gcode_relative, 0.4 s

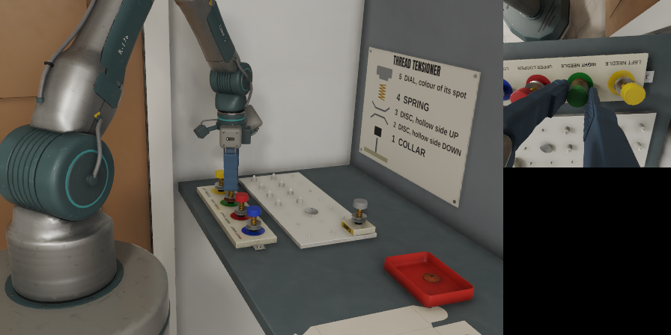R 549 -65 60, 0 -1 -100, 94 35 0, 28. Base. Camera -550 -507 517, 89 32 -33, 34 -94 2

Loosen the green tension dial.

G91 G1 X-8.8 Y7.5 Z0.2 A0.5 B-0.1 C50.5 S0.0
